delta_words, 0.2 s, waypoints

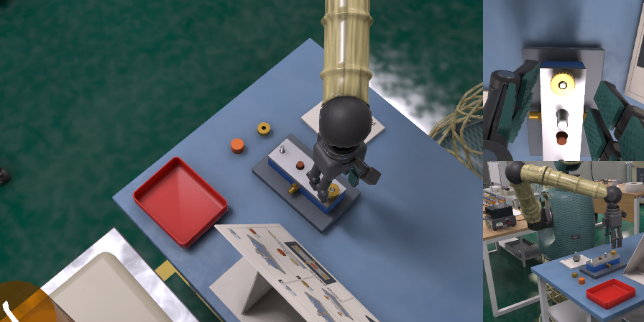R 126 1237 569, 0 100 0, -87 0 -48, 55. Camera 1360, -4 89 44, 100 4 0

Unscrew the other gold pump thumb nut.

R left 1 away 1 tipaway 0
